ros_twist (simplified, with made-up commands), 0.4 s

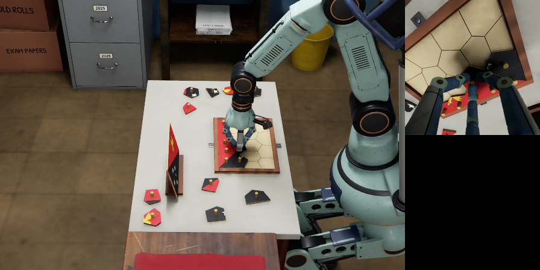R 360 -29 25, 0 0 -100, 88 48 0, 13, tips 0 -14 146, 13 7 146, -13 7 146. Base. Camera 486 1253 1178, -1 -75 -66, -100 0 1

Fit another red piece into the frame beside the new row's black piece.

twist: {linear: {x: -0.001, y: 0.004, z: 0.032}, angular: {x: 0.00, y: 0.00, z: 0.00}}
gripper: {position: 0.016}
thumb: {thumb_x: 0.000, thumb_y: 0.000, thumb_z: 0.000}
index: {index_x: 0.000, index_y: 0.000, index_z: 0.000}
middle: {middle_x: 0.000, middle_y: 0.000, middle_z: 0.000}
cmd_vel: {linear: {x: 0.000, y: 0.000}, angular: {z: 0.000}}
